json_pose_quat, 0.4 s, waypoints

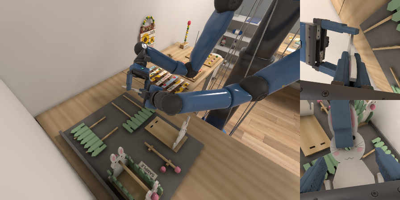R 474 -391 971, 68 48 -56, 74 -46 50, 93. L 485 -355 983, -30 -84 -46, 63 19 -75, 10. Base. Camera 877 -34 1438, -58 -40 -70, -61 79 5
{"right": {"position": [0.474, -0.391, 0.971], "rotation": [0.006, 0.712, 0.520, 0.471], "gripper": 0.093}, "left": {"position": [0.485, -0.355, 0.983], "rotation": [0.054, 0.374, 0.768, -0.517], "gripper": 0.010}, "base": [0.000, 0.000, 0.000]}

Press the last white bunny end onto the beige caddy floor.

{"right": {"position": [0.451, -0.458, 0.999], "rotation": [0.150, 0.697, 0.612, 0.342]}, "left": {"position": [0.491, -0.325, 0.976], "rotation": [0.032, 0.267, 0.888, -0.374], "gripper": 0.000}}
